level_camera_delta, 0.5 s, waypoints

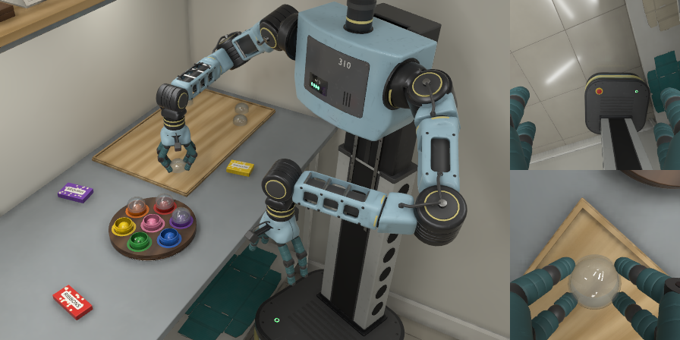R -209 982 1357, 0 100 1, -98 0 -21, 34, tips 19 -25 130, 19 25 131, -19 24 131, -19 -25 130. L 67 916 910, 0 100 0, -64 0 77, 112, tips 19 66 131, 19 -66 131, -19 -66 131, -19 66 131. Base. Camera 1051, 1 59 80, 100 -2 0

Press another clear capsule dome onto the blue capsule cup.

R501485282499500500485t500504499i500491498m500493498r500507498 L500500500500500500500 B500500500
